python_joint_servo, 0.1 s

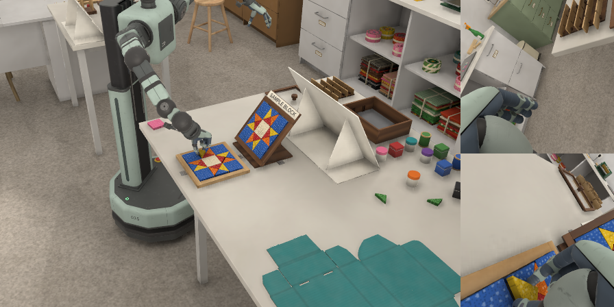R joints 116 56 5 57 -18 -66 -99, 483 -488 884, -1 1 -100, 39 92 1, 10, tips 13 23 105, 13 53 106, 6 37 56, -8 35 50. L joints 164 77 38 118 77 5 -45, 441 399 1050, -1 1 -100, -99 -17 1, 81, tips 13 10 103, 18 -89 104, 3 -89 105, -11 -90 102. Torso joints 722. Base. Camera 1079 -1881 1929, -27 77 -57, 94 33 0
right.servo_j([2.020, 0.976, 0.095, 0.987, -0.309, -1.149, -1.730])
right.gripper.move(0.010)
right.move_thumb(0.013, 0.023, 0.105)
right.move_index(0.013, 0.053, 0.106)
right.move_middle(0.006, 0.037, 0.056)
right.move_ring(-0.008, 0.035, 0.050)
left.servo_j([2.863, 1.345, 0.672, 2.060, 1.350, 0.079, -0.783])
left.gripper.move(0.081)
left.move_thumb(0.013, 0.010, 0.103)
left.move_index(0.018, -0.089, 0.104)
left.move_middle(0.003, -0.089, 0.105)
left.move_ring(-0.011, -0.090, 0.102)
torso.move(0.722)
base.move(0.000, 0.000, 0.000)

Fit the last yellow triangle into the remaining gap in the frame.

right.servo_j([2.007, 0.976, 0.102, 0.982, -0.312, -1.146, -1.732])
right.gripper.move(0.000)
right.move_thumb(0.014, 0.030, 0.103)
right.move_index(0.014, 0.047, 0.104)
